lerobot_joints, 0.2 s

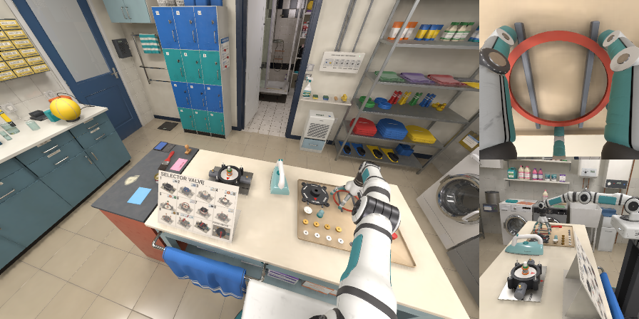R joints 21 81 31 0 69 -56, 757 -262 23, -1 1 -100, 81 58 0, 155, tips 0 -89 147, 80 -26 147, 50 68 147, -49 68 147, -80 -26 147. Torso joints 767. Base. Head 15 41. Camera 25 207 861, 72 20 -66, 26 -97 0
{"j1.pos": 20.7, "j2.pos": 81.0, "j3.pos": 30.8, "j4.pos": 0.2, "j5.pos": 68.7, "j6.pos": -56.3, "grip.pos": 98, "thumb_x.pos": 0.0, "thumb_y.pos": -88.9, "thumb_z.pos": 146.6, "index_x.pos": 80.2, "index_y.pos": -26.1, "index_z.pos": 146.7, "middle_x.pos": 49.5, "middle_y.pos": 68.2, "middle_z.pos": 147.0, "ring_x.pos": -49.1, "ring_y.pos": 67.8, "ring_z.pos": 146.7, "little_x.pos": -80.4, "little_y.pos": -26.3, "little_z.pos": 146.7, "t1.pos": 766.5, "forward.pos": 0.0, "left.pos": 0.0, "turn_left.pos": 0.0, "pan.pos": 15.1, "tilt.pos": 41.4}

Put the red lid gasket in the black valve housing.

{"j1.pos": 20.7, "j2.pos": 81.0, "j3.pos": 30.8, "j4.pos": 0.3, "j5.pos": 68.7, "j6.pos": -56.2, "grip.pos": 96, "thumb_x.pos": 0.0, "thumb_y.pos": -89.8, "thumb_z.pos": 146.7, "index_x.pos": 80.9, "index_y.pos": -26.1, "index_z.pos": 146.7, "middle_x.pos": 47.0, "middle_y.pos": 65.5, "middle_z.pos": 146.9, "ring_x.pos": -49.8, "ring_y.pos": 67.4, "ring_z.pos": 146.6, "little_x.pos": -81.1, "little_y.pos": -26.0, "little_z.pos": 146.6, "t1.pos": 766.5, "forward.pos": 0.0, "left.pos": 0.1, "turn_left.pos": 0.0, "pan.pos": 15.1, "tilt.pos": 41.4}
